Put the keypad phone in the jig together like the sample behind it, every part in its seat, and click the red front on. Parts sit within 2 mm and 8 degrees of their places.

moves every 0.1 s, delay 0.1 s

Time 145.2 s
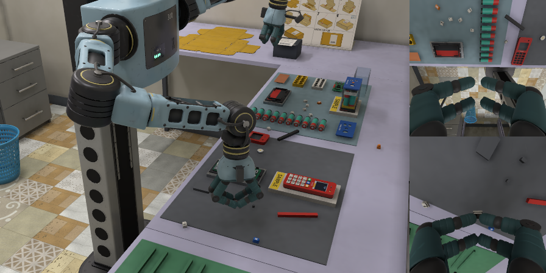C529 R517661463499599488599499485003t519491609i519510609m481507608r481493608e449588442 L556615614489599505461500408007t519512609i519488609m481488609r481512609e522578674

R490499579501568501500
R491499580501569500500e541510515
R492500582501569500500e541512517
R493501583501569500500e542514521
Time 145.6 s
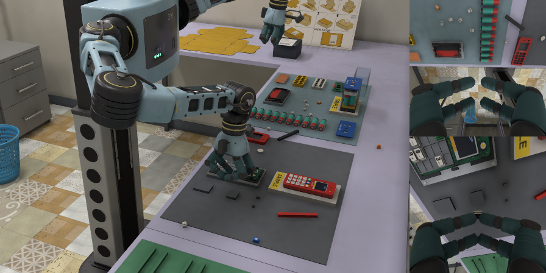C529 R515661486491599492566499425003t519491609i519510609m481507608r481493608e462591446 L556615614489599505461500408007t519512609i519488609m481488609r481512609e522578674

R495506580501568500500e540519524
R497512572501566500500e535519524
R498519552501558500500
R499523532501547500500
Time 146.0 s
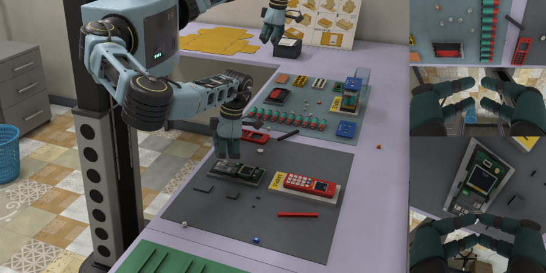C529 R514664512488599500494499400003t519491609i519510609m481507608r481493608e474597454 L556615614489599505461500408007t519512609i519488609m481488609r481512609e522578674

R499518514501530500500
R499510505
hold
hold
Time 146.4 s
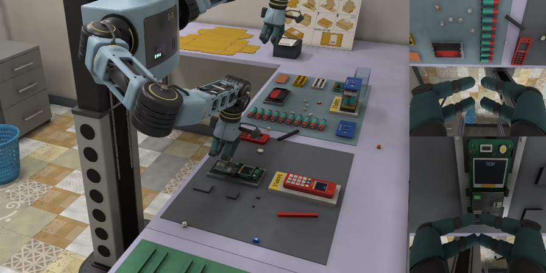C529 R514669517489599504461499408003t519491609i519510609m481507608r481493608e475601455 L556615614489599505461500408007t519512609i519488609m481488609r481512609e521578674

hold
hold
R499503499
R499505499
R499507499
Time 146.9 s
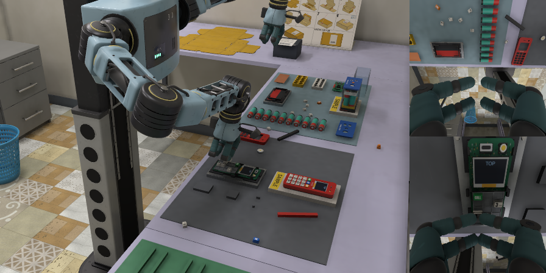C529 R514670518489599505461500408003t519491609i519510609m481507608r481493608e474601455 L556615614489599505461500408007t519512609i519488609m481488609r481512609e521578674

R499506500
R499505500
R499504500
hold
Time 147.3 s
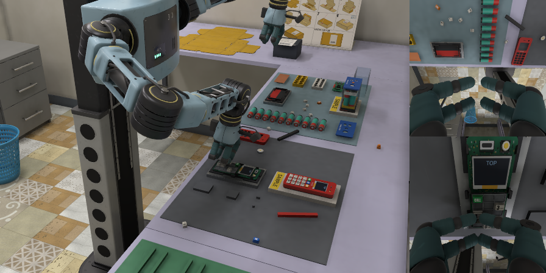C529 R514672518489599505461500408003t519491609i519510609m481507608r481493608e475602455 L556615614489599505461500408007t519512609i519488609m481488609r481512609e521578674

hold
R499500499
hold
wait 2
R499500500
